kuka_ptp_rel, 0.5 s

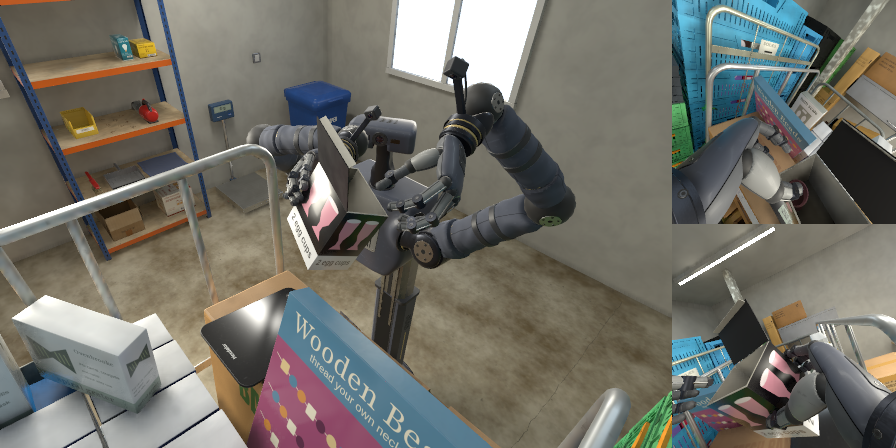R joints 132 2 -72 90 -134 77 -45, 446 204 1704, 51 81 -29, 82 -37 43, 83, tips 9 -1 125, 26 99 126, 0 95 128, -19 95 124, -30 104 103. L joints 10 135 43 83 111 -81 107, 432 338 1752, 73 -46 -50, -47 -88 13, 56, tips 15 -7 125, 22 -64 123, 4 -91 125, -14 -63 119, -29 -65 110. Torso joints 886. Camera 820 633 2071, -54 -58 -60, -74 67 1

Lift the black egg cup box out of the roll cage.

R: GRIP(67.9)
L: GRIP(44.5)
L: SET_index({index_x -1.9, index_y 19.5, index_z -10.8})
L: SET_ring({ring_x 2.5, ring_y 17.8, ring_z -11.1})
L: SET_little({little_x 6.6, little_y 16.7, little_z -7.1})
